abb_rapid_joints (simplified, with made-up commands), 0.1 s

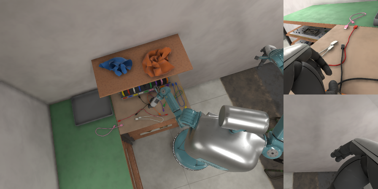R joints 136 6 -80 61 -90 102 -125, 472 -23 654, 0 0 -100, 100 0 0, 96, tips 15 -12 123, 21 106 124, 4 106 125. L joints 6 -2 49 98 -51 -101 134, 151 574 38, -1 51 -86, 100 3 0, 6, tips 17 -32 106, 18 -62 108, 6 -44 74. Torso joints 407. Base. Camera -260 317 1653, 27 21 -94, 39 -92 -9
T_ROB_R: MoveAbsJ [136.1,6.4,-80.0,61.4,-90.0,102.1,-124.6], v10, fine, tool0;
T_ROB_R: g_MoveTo 96.0;
T_ROB_R: Set_thumb [15.0,-12.0,123.1];
T_ROB_R: Set_index [21.2,105.6,124.3];
T_ROB_R: Set_middle [4.0,106.3,125.3];
T_ROB_L: MoveAbsJ [6.4,-1.7,49.2,97.6,-50.6,-101.4,133.8], v10, fine, tool0;
T_ROB_L: g_MoveTo 6.0;
T_ROB_L: Set_thumb [17.5,-31.9,106.1];
T_ROB_L: Set_index [18.0,-62.1,107.7];
T_ROB_L: Set_middle [6.4,-43.5,73.7];
Set_torso [407.4];
Set_base [0.0,0.0,0.0];

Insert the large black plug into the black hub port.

T_ROB_R: MoveAbsJ [136.1,6.4,-80.0,61.5,-90.0,102.1,-124.5], v10, fine, tool0;
T_ROB_L: MoveAbsJ [4.1,-0.9,48.7,98.8,-48.2,-98.0,130.1], v100, fine, tool0;
T_ROB_L: g_MoveTo 8.7;
T_ROB_L: Set_thumb [17.5,-29.9,106.1];
T_ROB_L: Set_index [18.0,-64.1,107.7];
T_ROB_L: Set_middle [6.3,-43.7,73.3];
